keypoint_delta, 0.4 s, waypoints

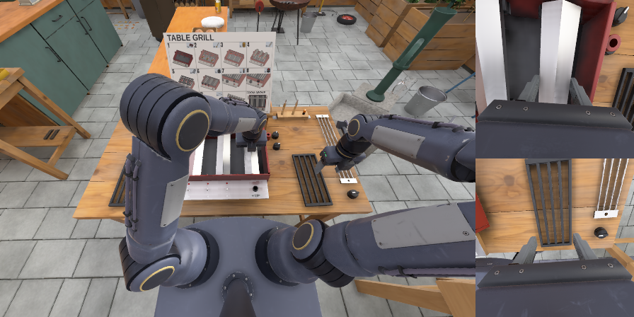R 327 540 288, 0 100 0, 100 0 5, 68. L 54 587 409, 5 98 18, 100 -5 2, 56. Base. Camera 1504, 0 85 53, 100 0 0

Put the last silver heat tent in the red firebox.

R500500500500500500500500500 L507504499478503502497495502 B500500500
